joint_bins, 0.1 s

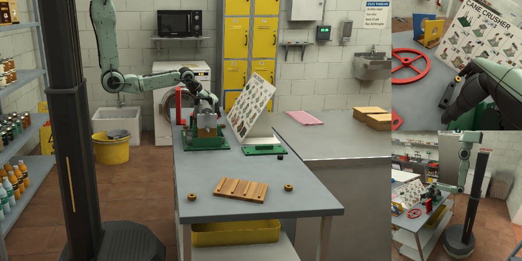R joints -14 -5 102 5 -60 8, 525 160 924, -3 17 -98, 99 14 -1, 81, tips 20 -12 148, 20 124 149, 8 52 89, -14 48 80. Torso joints 838. Base. Camera 351 -1577 1460, 6 94 -33, 100 -7 0

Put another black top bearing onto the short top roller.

128 128 128 128 128 128 179 128 128 128 128 128 128 128 128 128 128 128 128 128 128 128 128
